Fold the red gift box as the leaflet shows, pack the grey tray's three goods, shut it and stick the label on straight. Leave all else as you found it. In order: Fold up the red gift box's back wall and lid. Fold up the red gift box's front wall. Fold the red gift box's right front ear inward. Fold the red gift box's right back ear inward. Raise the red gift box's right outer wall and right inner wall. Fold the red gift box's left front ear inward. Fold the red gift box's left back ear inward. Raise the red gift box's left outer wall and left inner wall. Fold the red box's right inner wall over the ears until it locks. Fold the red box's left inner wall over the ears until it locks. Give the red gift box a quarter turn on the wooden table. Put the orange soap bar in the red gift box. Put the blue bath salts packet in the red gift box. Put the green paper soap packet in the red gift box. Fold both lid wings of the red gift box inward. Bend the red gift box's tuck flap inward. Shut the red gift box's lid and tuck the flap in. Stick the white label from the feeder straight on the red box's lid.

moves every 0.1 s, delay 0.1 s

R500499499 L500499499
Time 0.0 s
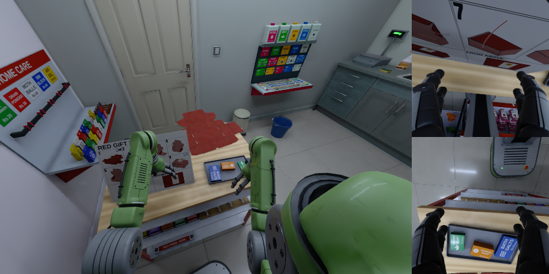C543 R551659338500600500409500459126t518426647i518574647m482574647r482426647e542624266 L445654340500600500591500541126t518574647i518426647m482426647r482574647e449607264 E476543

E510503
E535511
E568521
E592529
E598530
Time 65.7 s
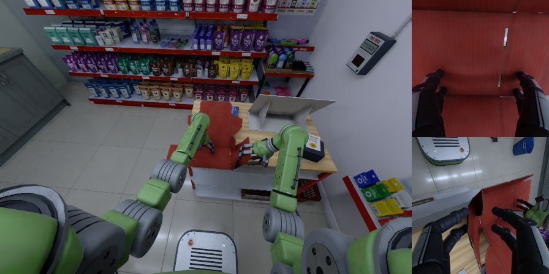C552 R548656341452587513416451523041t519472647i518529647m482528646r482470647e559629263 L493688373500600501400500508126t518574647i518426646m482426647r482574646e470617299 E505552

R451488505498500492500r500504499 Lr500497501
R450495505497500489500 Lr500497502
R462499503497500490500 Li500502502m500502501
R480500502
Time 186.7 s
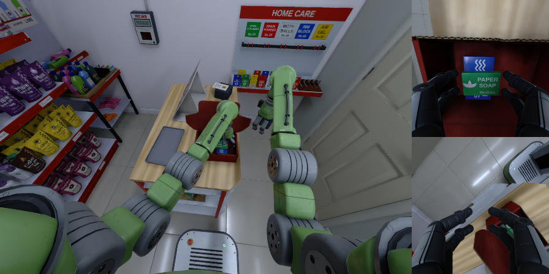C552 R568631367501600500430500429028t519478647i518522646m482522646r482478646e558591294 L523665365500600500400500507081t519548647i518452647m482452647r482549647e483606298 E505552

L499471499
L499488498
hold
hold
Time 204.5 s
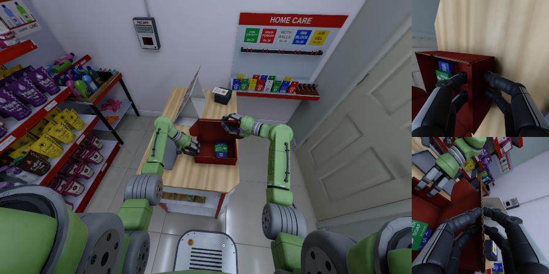C552 R524628374422525558504410543000t519497645i518509646m482506646r482494646e556624263 L486676361556583496417556506006t519510645i518488646m482488646r482513646e452618287 E505552

R499523497542500496500
R500523500543500496500
R500522503542501497500
R500519504535501497500t500521487i500463475
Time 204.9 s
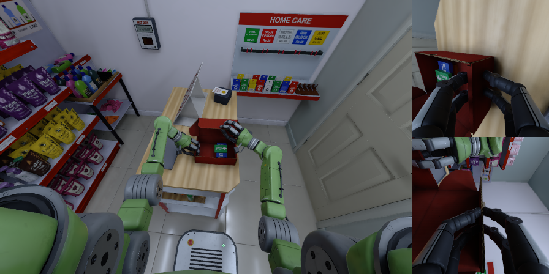C552 R523636373422491562499401485000t519497645i518509646m482506646r482494646e556635259 L485676361556583496417556506006t519510645i518488646m482488646r482513646e452618287 E505552

R500514503527501498500
R500508502516500498500
R500504500
hold
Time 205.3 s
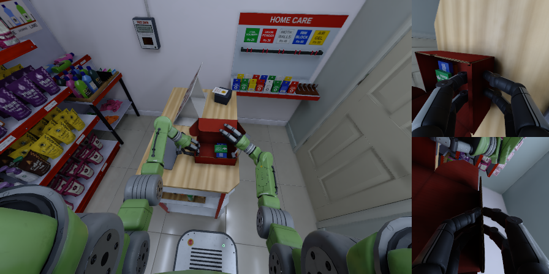C552 R524641374422470555496415448000t519497645i518509646m482506646r482494646e557638267 L485676361556583496417556506006t519510645i518488646m482488646r482513646e452618286 E505552

R500501499500501500500 Lt500478488i500537476m500536476r500466479
hold
hold
R502499498495499500500t500517490i500469481m500471482r500529482 Lt500482491i500531482m500530483r500471485
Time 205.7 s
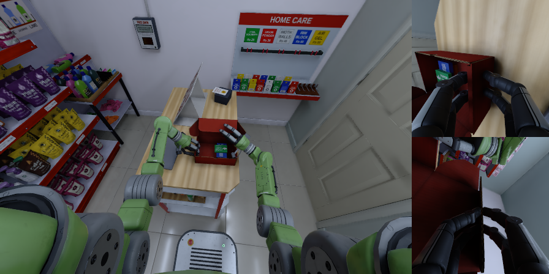C552 R524641374422469555496415447000t519497645i518509646m482506646r482494646e557638267 L486676361556583496417556506006t519511645i518488646m482488646r482513646e452618287 E505552

R503497497490498500500t500507496i500487494m500488494r500512494 Lt500493497i500513495m500513495r500488496
R506494496485498500500t500499500i500501500m500500501r500499500 Lt500501500i500499500m500499500r500501500
R508492495482497500500m500501500 L499498499t500501500
R510490495480497501500t500499500i500501500m500501500r500498500 Lt500501500i500499500m500499500r500502500
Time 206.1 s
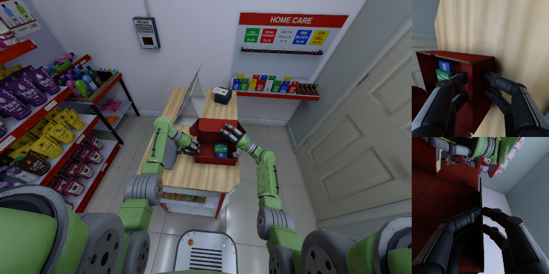C552 R525640373421476556497410457000t519495646i518510647m482508647r482493646e557638264 L486676361556583496418556506009t519512646i518487647m482487647r482513646e452618286 E505552

R511491496479497501500t500498500i500501500m500501499r500498500 Lt500502500i500499499m500499499r500503500
R513490496478497501500t500494500i500503499m500503499r500495500 L500499499t500505500i500495499m500496499r500506500
R516488497476497501500t500488501i500509499m500510499r500490500 L497495499t500513500i500488499m500488499r500511500
R522486497473498501500t500484500i500516498m500517498r500485500 L482481499500499499500t500513501i500487500m500487500r500511501
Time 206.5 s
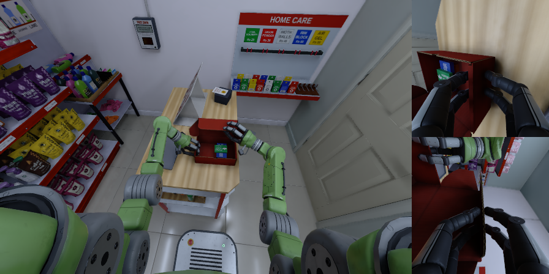C552 R529636372418492557499401486006t519492646i518514648m482511647r482490647e558635262 L485676361557582496418557506015t519515646i518484647m482484647r482516646e451618287 E504552

R528484498470500502500t500484500i500519498m500517499r500485500 L465469501500496499500i500492500m500491500
R535484498470502502500m500510500 L452475507500487500500t500503500i500497500
R541486498472504500500i500503500m500503501 L449489513499478499500r500502500
R544494498475503496500i500496501 L457497520496473498500
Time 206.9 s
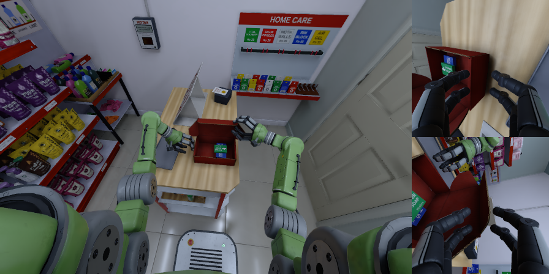C552 R540631371418514556502404526043t519474646i518532645m482528646r482475647e562629265 L473667363558582501418558500039t519527647i518473647m482472646r482526647e447614285 E504552

R543504499476500493500i500494501 L470496525492473497500
R534518505476494489500 L494489529486476495500
R523529512475489486500 L516480531481479492500
R509536521475488485500 L532475532477482491500
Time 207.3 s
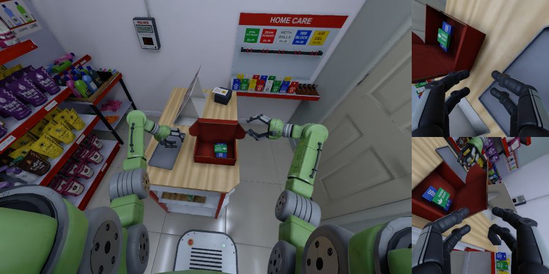C552 R557634372420540546493419558040t519473646i518528646m482528647r482473647e571620276 L461664373559580513428559464039t519527646i518473647m482472646r482528647e442611291 E505552

R497536527476490485500 L538473531476484490500
R485527525480494486500 L535474526479487490500
R478516518484497489500 L527479519483490492500
R482507508491500494500 L515487508490494495500
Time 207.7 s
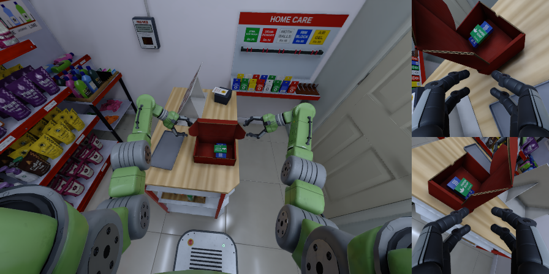C552 R557649380426565516469446578039t519473646i518528646m482528647r482473647e574605297 L475654385568573502448550430039t519527646i518473647m482472646r482528647e443597307 E504552

R491501501 L505493500
L500498496
hold
hold
